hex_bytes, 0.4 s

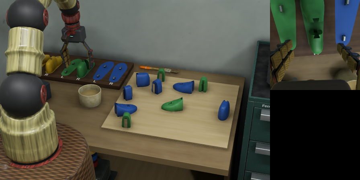R -271 965 1765, 6 100 -2, 95 -6 -29, 103. Base. Camera 1822, -1 53 85, 100 2 0

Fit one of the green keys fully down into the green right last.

5136115CE7B4A4194738E800800800
